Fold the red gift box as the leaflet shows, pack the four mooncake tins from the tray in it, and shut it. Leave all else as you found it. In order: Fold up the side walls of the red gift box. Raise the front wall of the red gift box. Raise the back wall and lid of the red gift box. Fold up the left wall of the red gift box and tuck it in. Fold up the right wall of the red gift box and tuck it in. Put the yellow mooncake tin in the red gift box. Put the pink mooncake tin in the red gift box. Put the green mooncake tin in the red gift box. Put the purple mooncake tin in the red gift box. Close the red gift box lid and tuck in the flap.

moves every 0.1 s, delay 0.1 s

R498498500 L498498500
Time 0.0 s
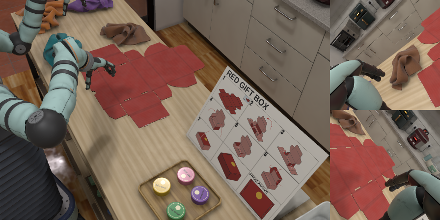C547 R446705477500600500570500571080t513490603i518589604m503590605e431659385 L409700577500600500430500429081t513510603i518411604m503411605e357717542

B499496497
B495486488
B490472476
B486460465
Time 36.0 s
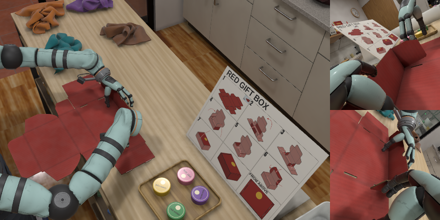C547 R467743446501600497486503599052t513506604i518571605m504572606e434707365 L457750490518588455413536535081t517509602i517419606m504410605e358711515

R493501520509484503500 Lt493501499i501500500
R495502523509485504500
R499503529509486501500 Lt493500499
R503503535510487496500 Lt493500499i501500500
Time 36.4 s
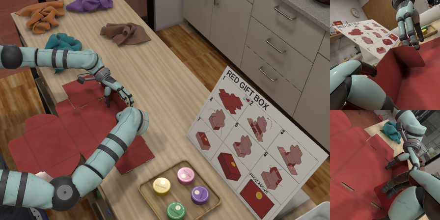C547 R464744455495599510462489592052t513506604i518571605m504571606e433709374 L457750490518588455413536535081t517508602i517419606m504410605e358711515

R504502528507491495500m500501499 Lt493499500
R502500513 Lt493498500
R500500503500500498500 Lt493498500
R500500500500500499500m499501500
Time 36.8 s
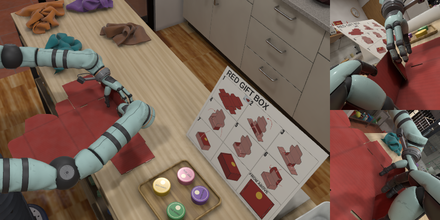C547 R465745466498598519449482584052t513506604i518571605m504571605e431708387 L457750490518588455413536535081t518507603i518418606m504410605e358711515

Rm499501500
hold
hold
R500499500m500501501
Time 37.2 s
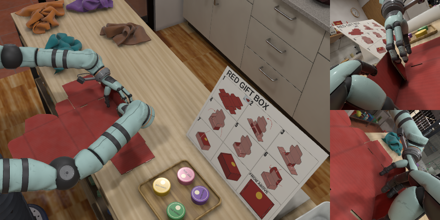C547 R465745466498598519449483584052t513506604i518571605m503572605e431708387 L457750490518588455413536535081t518507602i518418606m504410605e358711515

Li501502500
Rm500500501
hold
Li500503501
Li500503501
hold
R495496493499504502500 Li501502500
R484490480497510506500m500499499 Li501501500
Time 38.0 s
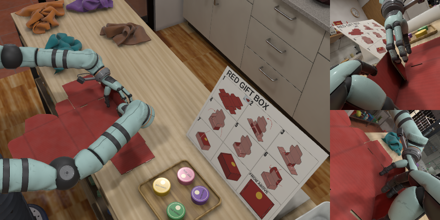C547 R465745465498598519450483585052t513506604i518571605m503573606e431708386 L457750490518588455413536535079t518507602i517421606m504410605e358711515

R480486472496515509500
R485485472496519512500 Li501500500
R491485476496522514500
R495485480497523514500
